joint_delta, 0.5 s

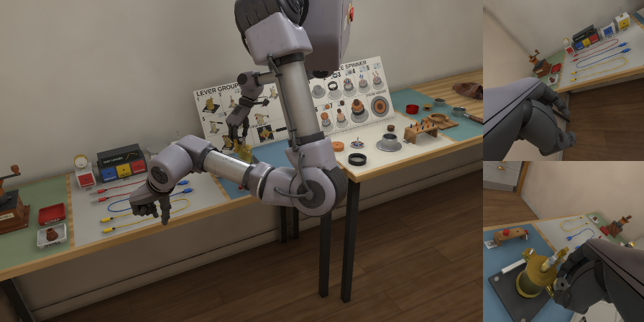R joints -8 32 84 69 -65 -77, 348 -388 891, -1 0 -100, 48 88 -1, 16, tips 14 32 124, 22 63 125, 5 62 125, -12 43 56, -28 40 51. L joints -28 22 128 24 -61 -7, 331 300 1030, 0 0 -100, -94 34 0, 14, tips 15 -26 124, 22 -66 126, 5 -44 74, -11 -40 66, -27 -38 59. Torso joints 769. Base. Camera -176 995 1669, 31 -80 -51, -95 -31 -8

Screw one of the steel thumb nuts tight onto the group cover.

R408453589284719950503t500499500i500501500m500501501r500500500l500500500 L501499500499499499501t500500500i500500500m500500499r500500499l500501500 B500500500
